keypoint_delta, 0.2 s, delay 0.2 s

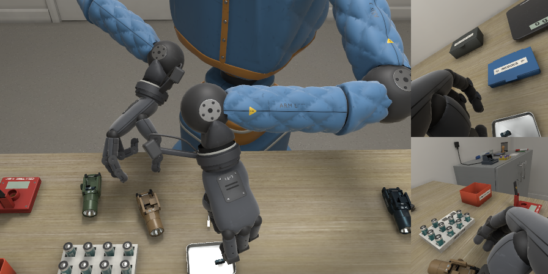R -125 572 458, 23 73 -64, -94 -1 -35, 46, tips 17 16 123, 26 78 124, 6 78 124, -13 40 66. L 32 563 306, 0 100 0, -43 0 90, 8, tips 17 -28 108, 25 -62 109, 6 -44 75, -13 -40 67. Camera 1397, 0 73 69, 100 0 0

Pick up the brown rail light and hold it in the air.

R500513497504494494495495493t500498500i500501500m500501500r500500501 L500500500502500496498500504t501498499i500501499m500500499r500500500
